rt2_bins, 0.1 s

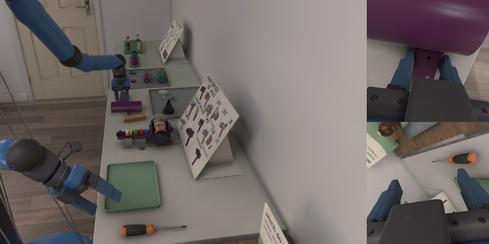R 486 -327 214, 68 13 -72, -73 21 -65, 94. L 316 652 24, 1 0 -100, -99 -13 0, 44. Base. Camera 711 -944 802, -3 87 -49, 100 4 1

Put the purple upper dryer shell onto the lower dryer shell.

0 128 128 128 128 128 128 0 131 121 138 128 128 135 163 128 128 128
